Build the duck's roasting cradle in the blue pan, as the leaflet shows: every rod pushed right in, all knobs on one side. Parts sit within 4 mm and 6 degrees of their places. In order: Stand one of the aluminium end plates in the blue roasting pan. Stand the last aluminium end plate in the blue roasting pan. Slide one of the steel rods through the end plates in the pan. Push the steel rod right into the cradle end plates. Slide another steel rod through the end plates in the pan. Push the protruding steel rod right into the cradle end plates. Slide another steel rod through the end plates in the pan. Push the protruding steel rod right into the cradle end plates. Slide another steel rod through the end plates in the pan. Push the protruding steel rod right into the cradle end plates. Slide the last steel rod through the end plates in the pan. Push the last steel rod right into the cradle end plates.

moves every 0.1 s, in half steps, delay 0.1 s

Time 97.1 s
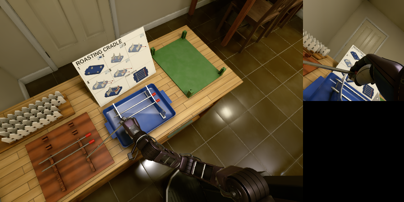C565 R482691310457579544455439565000t514538602i519542604m504541603r492535551l482533546e561712262

R604498570r500501498l500501498
R604498570499500499500
R606498572499500499500e595492545
R605498569497502497500m499488493r500501498l500501499e595486542
R604498570
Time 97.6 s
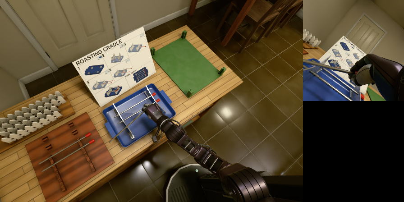C565 R510691329459581543454441567000t514538602i518542604m505541603r492537549l482534544e587712275

R603498569
R603498569497500500500
R605498569497502497500t501525486i497484492r500499499l500500499
R604500570496502496500t504527484
R604500570496502496500i497485492m499490494
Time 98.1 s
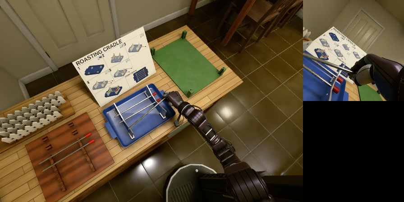C565 R532691345460582541454443568000t513539602i519542604m505541603r492537548l482535543e605707279

R603502569496502496500t504527483m499489494
R603502569496504496500
R603500569496504496500
R604500570494504497500
R603500569494504497500e549448515
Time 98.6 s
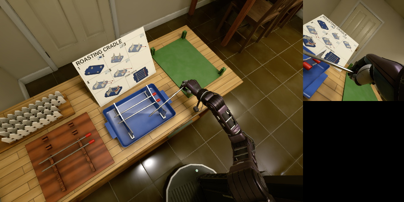C565 R560691364464585538453448572000t513540602i520541604m504541603r492537548l482535542e627693284

R600504569494502495500e529462516
R597512566494502495500e517468516
R577528553496502496500e496494510
R545552528t505526483e483518498
R513562507e477530489
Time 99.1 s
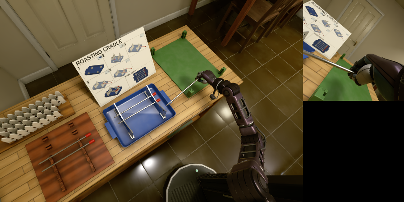C565 R580697378467588535453453575000t513540601i520541604m504541603r492537548l482535542e630688286

R497552494i496485492e484524488
R494528495
R497512494
Rm500490494
Ri496484491
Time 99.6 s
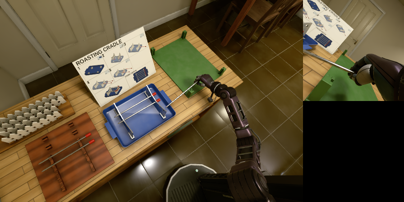C565 R580705377468588535453453575000t512540601i519542604m504541603r492537548l482535542e628691284

hold
Rm499490495
Rt505526483
hold
Rt504527483m498491495
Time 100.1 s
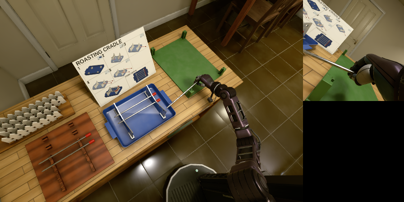C565 R580705377468588535453453575000t514540601i520542604m506541604r492537547l482535542e628691284

Ri495484491
hold
R497498497m498490495
hold
hold
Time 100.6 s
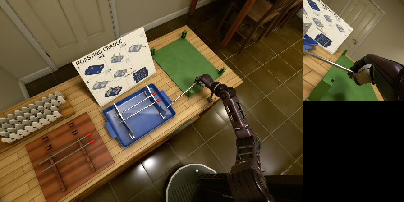C565 R580705377468588535453453575000t513541602i520541604m505541604r492537548l482535542e628691284

R491500492497506503500m499490494
R486502489497510506500
R481504488496514507500t505527482
R481502488496514507500i495483491
R486500489497510506500
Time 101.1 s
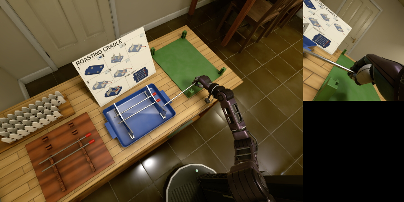C565 R577705376467587536461453579000t513541601i520541604m504541604r492537547l482535542e625695282

R490500490499506504500
hold
hold
Ri495482490
Rm500490495
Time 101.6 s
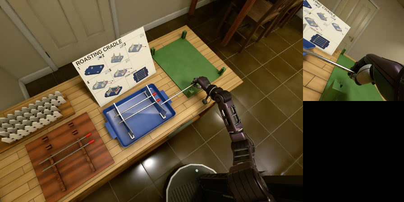C565 R576706375466587536464453580000t513541601i519542604m504541604r492537547l482535542e624697281

hold
Ri495483490
hold
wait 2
R500496500501500499500m501490494
hold
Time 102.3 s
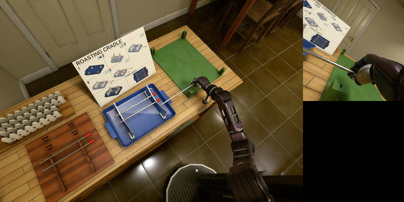C565 R576706375466587536464453580000t512541601i519541604m503540604r492537547l482535542e624697281

hold
R500498497m500491495
Rt506527482
hold
Ri495483490m499492496
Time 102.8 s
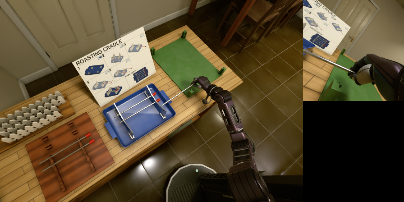C565 R576705375467587537464453580000t513541602i519541604m506541604r492537547l482535542e624697281

Rt505528481
hold
hold
R498498496501502499500
R498498496501504499500
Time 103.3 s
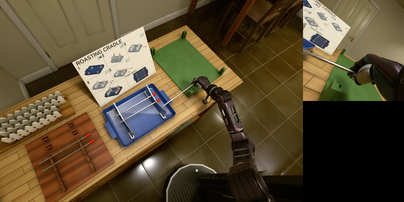C565 R576705375467587537464452580000t513541602i520541604m506541604r492537547l482535542e624697281

R498500496501504499500
R500500497501504499500
hold
hold
hold
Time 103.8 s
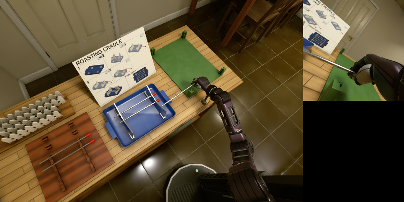C565 R576706375469587539465452581000t513541602i520541604m506541604r492537547l482535542e623698281

hold
Rt506528481
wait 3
R497496497500502503500
hold
hold
